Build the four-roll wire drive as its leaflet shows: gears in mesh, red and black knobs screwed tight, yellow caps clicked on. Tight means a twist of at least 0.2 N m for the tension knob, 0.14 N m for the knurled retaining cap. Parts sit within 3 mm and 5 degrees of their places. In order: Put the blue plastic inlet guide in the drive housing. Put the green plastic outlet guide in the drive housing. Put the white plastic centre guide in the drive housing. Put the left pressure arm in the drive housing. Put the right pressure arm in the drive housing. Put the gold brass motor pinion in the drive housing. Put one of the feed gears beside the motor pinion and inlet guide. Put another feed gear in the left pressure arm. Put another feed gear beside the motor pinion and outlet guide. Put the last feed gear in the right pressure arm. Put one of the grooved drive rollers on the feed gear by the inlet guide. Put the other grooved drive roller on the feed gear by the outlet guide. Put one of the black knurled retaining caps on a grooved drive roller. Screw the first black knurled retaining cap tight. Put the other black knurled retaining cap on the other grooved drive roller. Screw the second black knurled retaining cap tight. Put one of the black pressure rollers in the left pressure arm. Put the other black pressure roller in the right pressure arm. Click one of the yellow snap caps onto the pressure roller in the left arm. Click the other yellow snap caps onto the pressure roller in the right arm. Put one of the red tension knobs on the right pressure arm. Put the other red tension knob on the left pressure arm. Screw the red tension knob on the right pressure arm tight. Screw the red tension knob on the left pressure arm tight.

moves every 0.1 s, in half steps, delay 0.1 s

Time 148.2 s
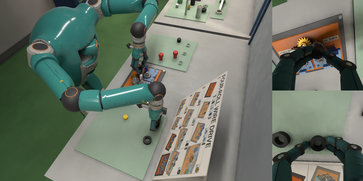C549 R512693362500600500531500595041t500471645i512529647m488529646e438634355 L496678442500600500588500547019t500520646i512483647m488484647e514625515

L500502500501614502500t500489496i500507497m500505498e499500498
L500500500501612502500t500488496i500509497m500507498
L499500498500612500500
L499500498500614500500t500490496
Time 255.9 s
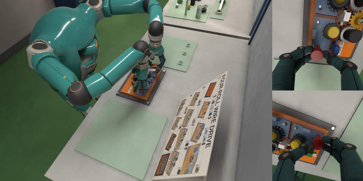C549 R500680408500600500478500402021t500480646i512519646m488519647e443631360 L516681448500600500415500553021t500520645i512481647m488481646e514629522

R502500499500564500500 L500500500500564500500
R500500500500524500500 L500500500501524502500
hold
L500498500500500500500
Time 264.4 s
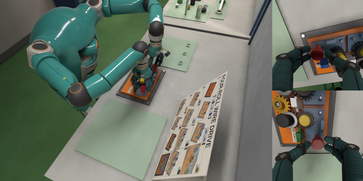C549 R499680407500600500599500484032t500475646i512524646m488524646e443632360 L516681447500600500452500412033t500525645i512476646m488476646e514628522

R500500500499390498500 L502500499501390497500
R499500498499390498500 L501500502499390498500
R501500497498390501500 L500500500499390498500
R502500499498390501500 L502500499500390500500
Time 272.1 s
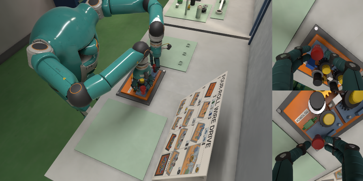C549 R499681407500600500587500549032t500475646i512524646m488524647e443632360 L517681447500600500517500401033t500525645i512476647m488476646e514628522

hold
hold
hold
R500500500500502500500t500506500i500495500m500495500 Lt500495500i500505500m500505500
R500500500500504500500 L500500500500502500500
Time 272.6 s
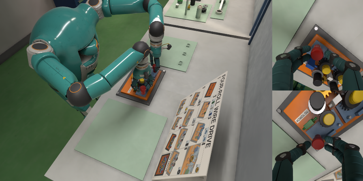C549 R499680407500600500587500549032t500475646i512524646m488524647e443631360 L517681447500600500517500401032t500525645i512476647m488476646e514628522

R500500500500504500500t500506500m500495500 L500500500500504500500t500495500i500505500m500505500
R500500500500506500500t500500499i500495500m500495500 L500500500500508500500t500495500i500505500m500505500
R500500500500520500500t500500499i500500501m500495500 L500500500500520500500t500501500i500505500m500505500
R500500500500534500500t500512496i500493498m500493497 L498500501500534500500t500494498i500505499m500504499
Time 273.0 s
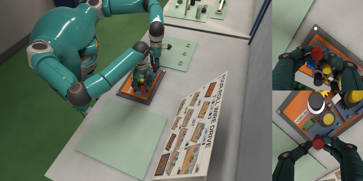C549 R499680407500600500590500544024t500478646i512520647m488519647e443631360 L517681447500600500512500401023t500521646i512481647m488481647e514628522

R500500500500540500500t500523491i500486494m500486494 L498502501500540500500t500483493i500512495m500511495
R500500500500542500500t500527488i500482492m500483492 L500502500500542500500t500473487i500519491m500518492
R501500502500542500500t500526488i500481492m500482493 L500500500500542500500t500472486i500521491m500519492
R501500502500542500500t500528486i500479491m500481492 L500500500500542500500t500472486i500521491m500520492
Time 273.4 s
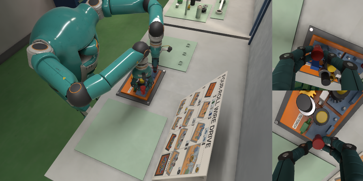C549 R499680407500600500599500515020t500481645i512519646m488517646e443632360 L516681447500600501482501402020t500519645i512482646m488483646e514628522

R501500502500542500500 L500498500500542500500
R503498501500542500500 L500498500500540500500
R503498501500542500500 L500498500498540501500
R503500501500540500500 L501498502498540501500
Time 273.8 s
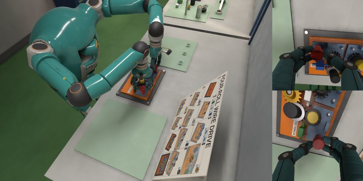C549 R499681407500600500599500484019t500481645i512518646m488517646e443632360 L516681447500600501453501412019t500519645i512482646m488483646e514629522

R503498501500530500500 L501498502500530500500
R502498499500520500500 L500500500501520502500
R500500500500496500500 L500500500500496500500
hold
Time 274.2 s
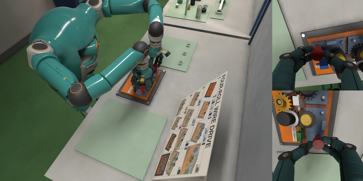C549 R499681408500600500594500467019t500481645i512518646m488517646e443632360 L516681447500600501438500422019t500519645i512482646m488483646e514629522

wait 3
Rt500521491i500485494m500485494
R500498500t500507497i500495498m500495498
Rt500499500i500501500m500501500
R500496500t500498500i500502500m500502500
R500484500t500497500i500503500m500503500
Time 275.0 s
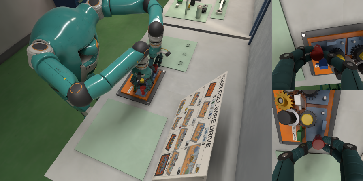C549 R499680407500600500596500471024t500479645i512520646m488519646e443632360 L516681447500600500441501419019t500519645i512482646m488483646e514629522

R500468500t500497500i500503500m500503500
R500442500
R498424496t500498500m500503500e499446503
R484418477i500501500e480430489
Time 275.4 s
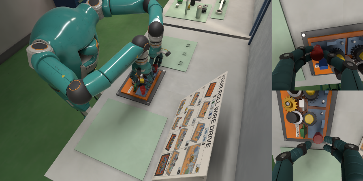C549 R499669407500600500596500471030t500476645i512523646m488522646e443625360 L516681447500600500441501419019t500519645i512482646m488483646e514629522

R466426451t500499500i500501500e454434469
R450454428t500499500e432454453
R440482415e418480444
R439498413e414498445
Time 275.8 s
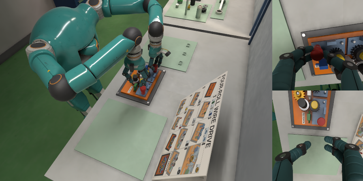C549 R489658393500600500596500471032t500475645i512524646m488524646e429615351 L516681447500600500441501419019t500519645i512482646m488483646e514629522

R444504419e418500454
R461516445
R480524469
R493516488
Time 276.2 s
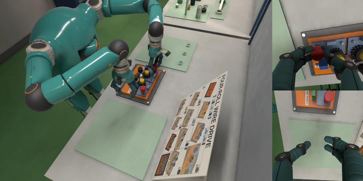C549 R480661380500600500596500471032t500475645i512524646m488524646e417616344 L516681447501600500441501419019t500519645i512482646m488483646e514629522

R498506496
hold
hold
L500500500500518500500
L501500502500536500500
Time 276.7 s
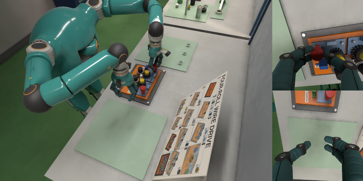C549 R480662380500600500596500471032t500475645i512524646m488524646e416617344 L516681447501600500437501422019t500519645i512482646m488483646e514629522

L501500502498542501500
L501500502498540501500
L500500500500530500500
L500500500500486500500
